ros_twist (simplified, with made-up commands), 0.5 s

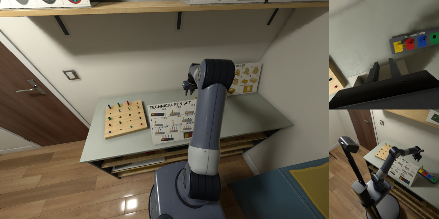R 625 -148 1035, 17 -2 -99, -6 -100 1, 30. Base. Head -9 49. Camera 18 140 1598, 64 -11 -76, -16 -99 0

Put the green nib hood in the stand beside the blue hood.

twist: {linear: {x: -0.005, y: 0.236, z: 0.001}, angular: {x: -0.01, y: -0.08, z: 0.07}}
gripper: {position: 0.030}
cmd_vel: {linear: {x: 0.000, y: 0.000}, angular: {z: 0.000}}
head: {pan: 0.00, tilt: 0.00}
